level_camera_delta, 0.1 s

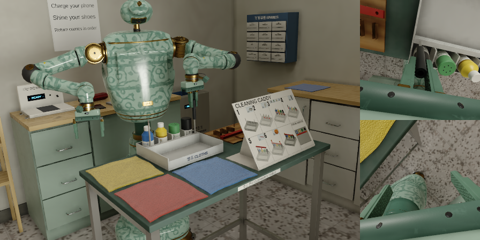R -455 496 1548, 2 99 -16, -100 0 -9, 110. L 48 399 1667, 1 100 -1, -80 1 -60, 17. Base. Camera 610, -1 27 96, 100 5 0

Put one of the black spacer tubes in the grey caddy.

L500503500500500500483 B500500500
